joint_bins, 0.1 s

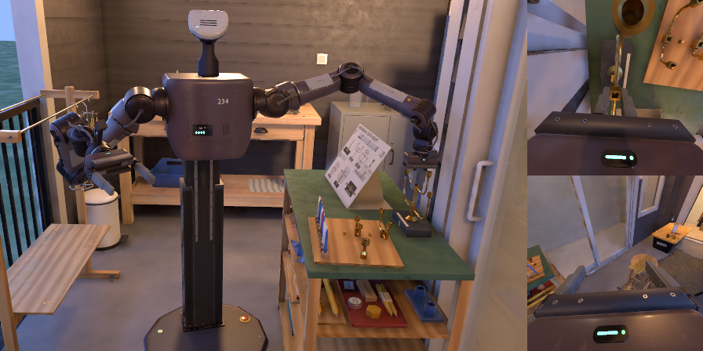R joints -8 44 36 130 -66 -3 -114, 493 -265 324, 77 54 -34, 58 -81 3, 110. L joints 10 110 -45 67 -65 31 -130, 253 733 166, 0 0 -100, -25 -97 0, 19. Torso joints 763. Base. Camera 1600 -259 725, -90 27 -33, 28 96 4

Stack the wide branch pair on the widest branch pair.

128 128 128 128 128 128 128 255 128 125 126 128 132 126 130 0 128 128 128 128
